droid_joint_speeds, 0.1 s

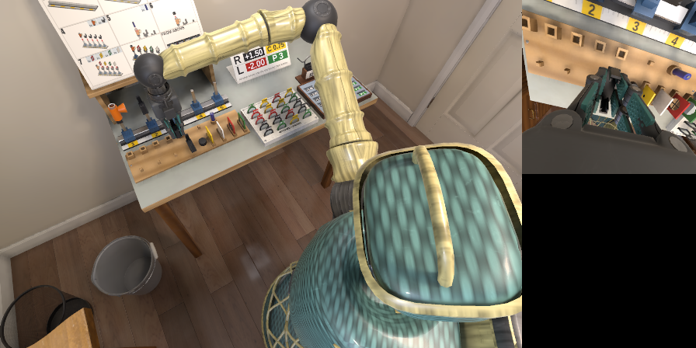R joints 138 58 49 108 113 85 -94, 675 -366 97, 0 1 -100, -72 -70 -1, 18. Torso joints 407. Base. Camera 232 148 817, 14 -49 -86, -97 -26 -1

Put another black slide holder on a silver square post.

[0.18, 0.28, -0.06, -0.20, -0.08, 0.30, -0.38, 1.00, 0.000, 0.000, 0.000, 0.00]
